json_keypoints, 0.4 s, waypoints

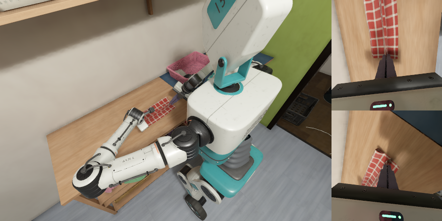R 435 -34 42, 50 27 -82, -76 -32 -57, 2. L 445 232 42, 48 -17 -86, -88 -2 -48, 2. Base. Camera -118 419 773, 54 -38 -75, -66 -75 -9
{"right": {"points": [374.4, -66.8, 139.9, 443.2, -30.5, 47.8, 426.7, -37.5, 35.4]}, "left": {"points": [388.0, 252.3, 145.7, 435.8, 231.3, 37.1, 454.9, 231.7, 47.6]}, "base": [0.0, 0.0, 0.000]}

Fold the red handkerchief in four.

{"right": {"points": [413.9, -71.1, 174.2, 477.8, -34.2, 79.0, 462.3, -41.3, 68.0]}, "left": {"points": [425.6, 250.9, 180.1, 469.5, 230.6, 69.8, 487.4, 230.8, 78.7]}}
